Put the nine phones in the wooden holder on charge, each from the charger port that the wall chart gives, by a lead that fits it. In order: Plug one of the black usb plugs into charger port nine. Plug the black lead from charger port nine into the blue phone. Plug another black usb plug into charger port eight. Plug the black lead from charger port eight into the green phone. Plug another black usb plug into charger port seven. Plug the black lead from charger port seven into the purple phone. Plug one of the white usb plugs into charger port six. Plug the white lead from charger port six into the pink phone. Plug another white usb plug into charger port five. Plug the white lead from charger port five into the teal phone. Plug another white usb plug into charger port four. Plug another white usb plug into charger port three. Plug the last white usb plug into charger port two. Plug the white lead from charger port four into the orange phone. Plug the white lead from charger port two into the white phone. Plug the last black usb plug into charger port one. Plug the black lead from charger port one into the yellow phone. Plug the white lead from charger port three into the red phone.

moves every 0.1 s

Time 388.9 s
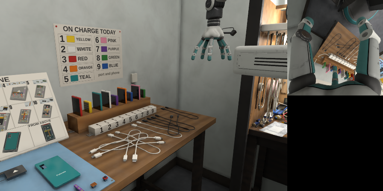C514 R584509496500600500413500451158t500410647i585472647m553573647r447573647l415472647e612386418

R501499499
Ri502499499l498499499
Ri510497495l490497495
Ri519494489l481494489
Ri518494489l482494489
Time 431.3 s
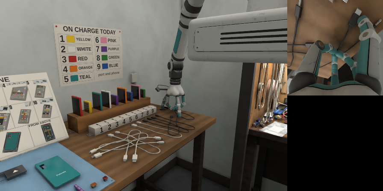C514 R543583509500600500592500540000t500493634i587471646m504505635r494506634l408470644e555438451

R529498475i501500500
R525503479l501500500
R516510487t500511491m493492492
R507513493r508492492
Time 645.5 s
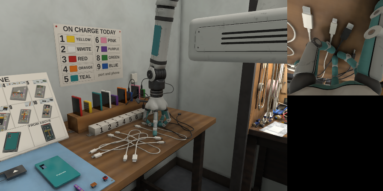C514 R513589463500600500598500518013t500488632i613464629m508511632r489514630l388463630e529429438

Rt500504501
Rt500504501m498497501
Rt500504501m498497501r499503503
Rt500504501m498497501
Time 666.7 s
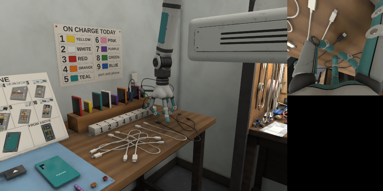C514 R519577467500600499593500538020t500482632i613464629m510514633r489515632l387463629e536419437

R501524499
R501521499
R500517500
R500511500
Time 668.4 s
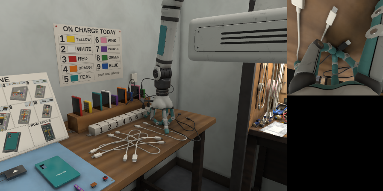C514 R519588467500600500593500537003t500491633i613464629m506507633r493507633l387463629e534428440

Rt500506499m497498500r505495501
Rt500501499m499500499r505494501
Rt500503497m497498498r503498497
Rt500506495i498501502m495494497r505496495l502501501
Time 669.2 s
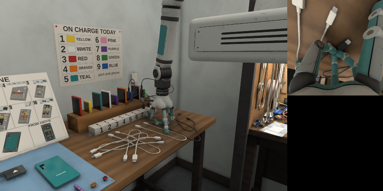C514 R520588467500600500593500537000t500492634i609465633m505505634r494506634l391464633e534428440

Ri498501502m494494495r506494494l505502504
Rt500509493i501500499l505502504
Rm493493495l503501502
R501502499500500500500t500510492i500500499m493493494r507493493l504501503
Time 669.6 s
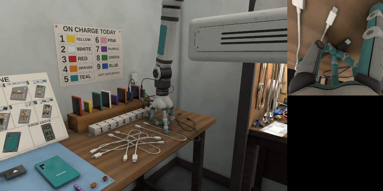C514 R519588467500600500593500537000t500492634i607465634m505505634r494505634l395466635e534428440

R501499499i497501502m492492494l504501503
R501492499t500511491i495502504m492492493r507492492l505502503
R501482499i495502504
R501472500t500512490i494502504m492491492r508492491l504502503
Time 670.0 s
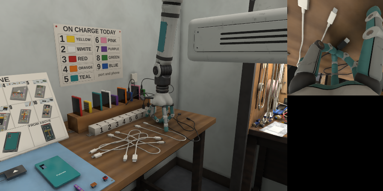C514 R519583467500600500593500537000t500492634i602467638m505504635r495505634l400468638e535425439

R501467499t500510492i494502504m493493493r507493493l505502503
R501465500i493502504l506502503
R501473500i493502504l507502504
R501486499i493502504l506501503
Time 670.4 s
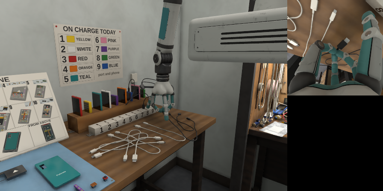C514 R520571467500600500593500537000t500493635i595469642m505504635r495505634l406470642e537414434

Ri494502503
R500500500l504501502
Ri497501501
hold
R501499499
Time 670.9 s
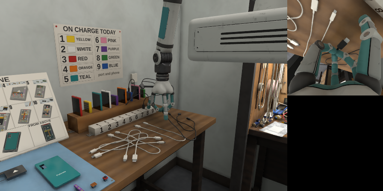C514 R520571467500600500593500537000t500493635i589471645m505504635r495505634l410471644e537413434

hold
hold
hold
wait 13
Ri495501501r495510507l505502501
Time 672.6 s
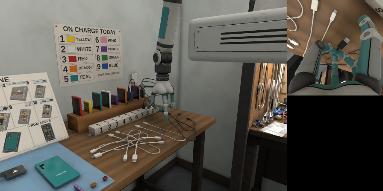C514 R520571467500600500593500537000t500493635i589471645m505504635r495505634l410471645e537413434

Rr494511508l515505506
Ri495501501l515505505
Ri495502501r495510506l515505505
Ri496502501r495507505l515505504
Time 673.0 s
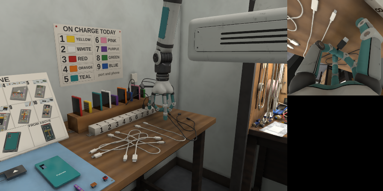C514 R520571467500600500593500537007t500494634i582473646m505505635r488516643l427476650e537413434

Rl515505503
Rl514505502
Ri499500500r498502502l514505502
Rl512504501
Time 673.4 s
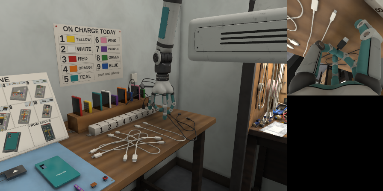C514 R520571467500600500593500537010t500494634i580474647m505505635r485521646l443482653e537413434

Rl511504501
Rl511504501
Rt500508492l511503500
Rr504495500l511503500
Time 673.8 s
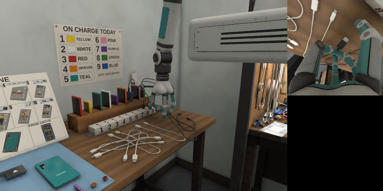C514 R520571467500600500593500537010t500495633i580474647m505506635r484521647l456486654e537413434

Rl511503499
Rl510503499
Rr504495500l510504499
Rr504495500l510503499
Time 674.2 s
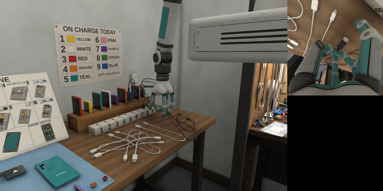C514 R520571467500600500593500537006t500494634i580474647m505506635r489516647l467489653e537413434

Rr504495500l510503499
Rr504495500l510503498
Rr504495499l510503498
Rl511504497
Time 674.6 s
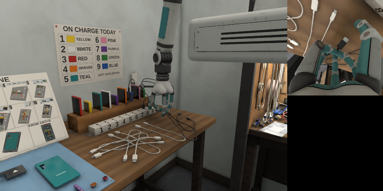C514 R520571467500600500593500537001t500495633i580474647m505506635r493510647l478493651e537413434

Rl510503497
Rl510504497
Rl510503497
hold
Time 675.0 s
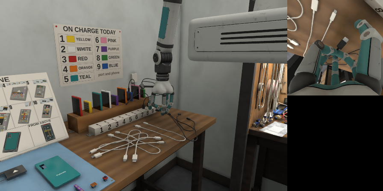C514 R520571467500600500593500537000t500495633i580474647m505506635r494509647l488496649e537413434

hold
hold
Rt500506498i495502500m505507505
Rt500503504i485505503m507510507
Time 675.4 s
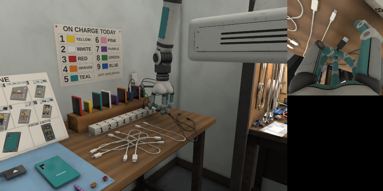C514 R520571467500600500593500537000t500498632i577475647m506507637r494510647l490496648e537413434

Ri485505503m504506506
Rt500497507i491503503m498498502
Rt500493508i492502503m496495500
Rt500489511i492502503m496495500
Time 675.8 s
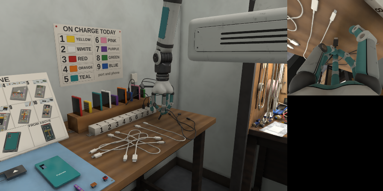C514 R520571467500600500593500537002t500497638i564479651m507510642r494510647l490496649e537413434

Rt500494505i491503502m496496500
Rt500498501i489504502m497497501
Ri489504501m499499501l504503497
Rt500498501i489504501m500500502
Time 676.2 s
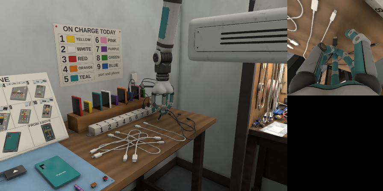C514 R520571467500600500593500537002t500495641i552483653m506507643r493510647l489495649e537413434

Rt500493505i489504501m501501502
Rt500493506i489503500m500502503
Ri489503500m500502502
Ri488504499
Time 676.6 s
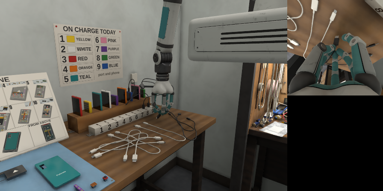C514 R520571467500600500593500537007t500489646i540487653m507509646r493510647l488496649e537413434

Ri489504499
Ri489504499
Ri493502497
Ri489503498
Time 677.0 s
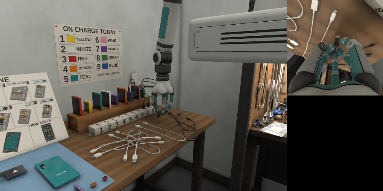C514 R520571467500600500593500537008t500489646i528491651m507509646r493510647l489496649e537413434

Ri490503498
hold
Ri491503498
Ri490504497
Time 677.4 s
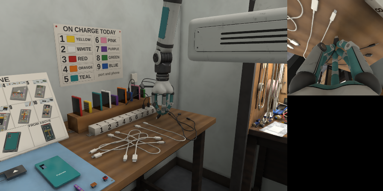C514 R520571467500600500593500537008t500488646i518494650m507509646r493510647l489496649e537413434

Ri490504497
hold
Ri495501498
hold
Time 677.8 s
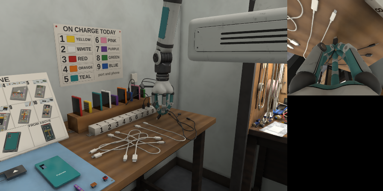C514 R520571467500600500593500537008t500489646i512496648m507510646r493510647l489496649e537413434

Ri497501499
Ri498501499
hold
hold
Rt500516492i488504493m492489492r508489492l510504494
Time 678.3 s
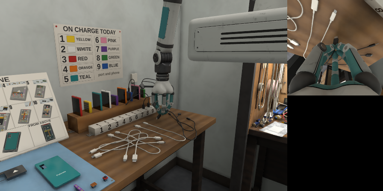C514 R520571467500600500593500537008t500489646i512496648m507510646r493510647l489496649e537413434

Rt500520488i487504492l512505493
Ri487504492m492489492r508489492l512504493
Ri488504492m493489491l512503493
hold
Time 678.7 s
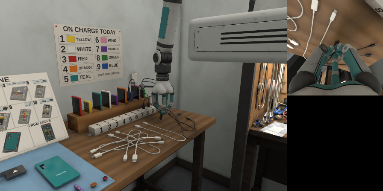C514 R520571467500600500593500537002t500493645i509497646m505508645r494509646l490498647e537413434

Rr508489491
hold
hold
Rl512502493
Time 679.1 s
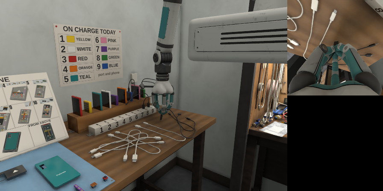C514 R520571467500600500593500537002t500494645i510498647m505508644r494509646l491498647e537413434

hold
hold
hold
Ri506497501
Rl514503492
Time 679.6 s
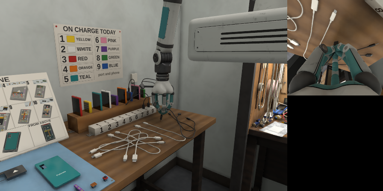C514 R520571467500600500593500537002t500494645i511497647m505507644r494509646l491498647e537413434

Ri506497500
Ri506498500m492490491
Ri506498500m492490491
Ri506498500
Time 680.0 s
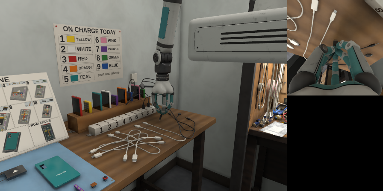C514 R520571467500600500593500537000t500494644i519494647m505506643r494510646l491499647e537413434

Ri506498500
Ri506498499
Ri506498499
Ri506498499
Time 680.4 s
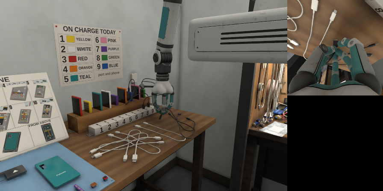C514 R520571467500600500593500537000t500494644i524492647m505506643r494510646l491499647e537413434

Ri507498500
Ri508497500
R500498500500499500500i509497501
R499494502502491499500i509497501
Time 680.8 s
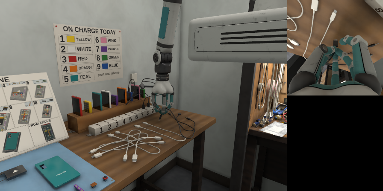C514 R519571467500600500593500538000t500494644i533489646m505506643r494510646l491499647e537413434

R497489504504482498500i510497500
R495485505506475498500i510497500
R494484506506472497500i510497500
R493484508506471497500
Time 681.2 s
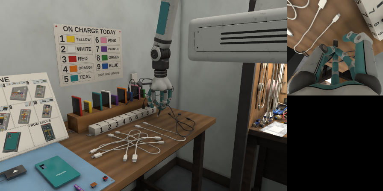C514 R517565470502600508575493566000t500494644i544486647m505506643r494510646l491499647e536409430

R492486509506471496500
R491489511506471496500
R489493513506471496500
R488497514506472496500
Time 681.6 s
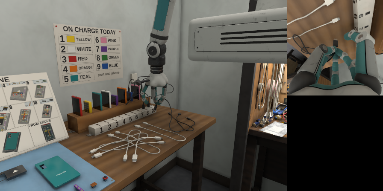C514 R513561475503598518540483590000t500494644i548485647m505506643r494510646l491499647e535407427

R488500514506471495500
R488501514506471495500
R487502515506473495500
R483502518505479496500
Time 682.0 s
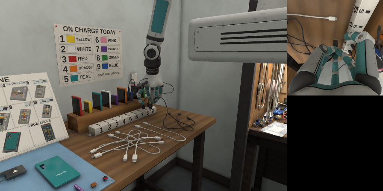C514 R508561481501596527498473596000t500494644i548484647m505506643r494510646l491499647e532409428

R479502521503486497500
R475502525502493498500
R473502525
R476501522
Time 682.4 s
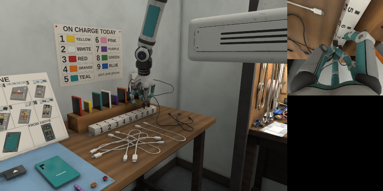C514 R499563490500596529484471594000t500494644i548484647m505506643r494510646l491499647e528416430

R482501517499500501500
R491500509
R498499502500500501500
hold
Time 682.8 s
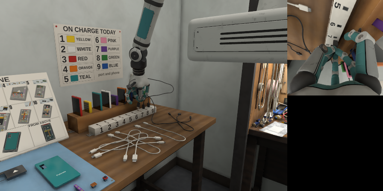C514 R492563496500596528484472595000t500494644i548485647m505506643r494510646l491499647e527419431

hold
hold
R501500500
hold
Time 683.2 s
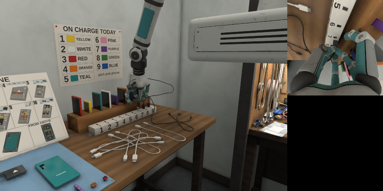C514 R492563496499596529484472595000t500494644i548485647m505506643r494510646l491499647e527419431

hold
hold
R499501499500504497500
R498502499501509495500
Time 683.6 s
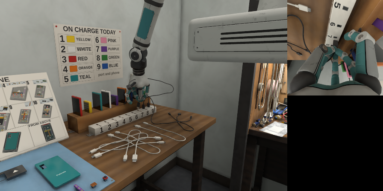C514 R492564496502596529486472595000t500494644i548484647m505506643r494510646l491499647e526420431

R496503499501511494500
R497503498501510494500
R499502499501506496500
hold
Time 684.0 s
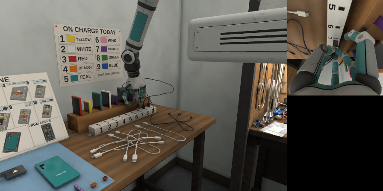C514 R491565496513595529497471596000t500494644i548484647m505506643r494510646l491499647e522424430

R501499500
R501499499500500500500
hold
R501499500
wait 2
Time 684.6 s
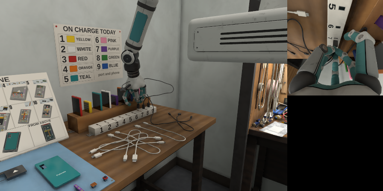C514 R491565496513595529497471596000t500494644i548484647m505506643r494510646l491499647e522424430

hold
R500500500
hold
R501501501
R502502503
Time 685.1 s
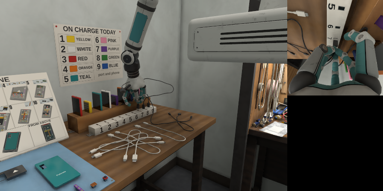C514 R491566496513595529497471596000t500494644i548484647m505506643r494510646l491499647e522425430

R502503503
R502503503
R503503503
R503503502
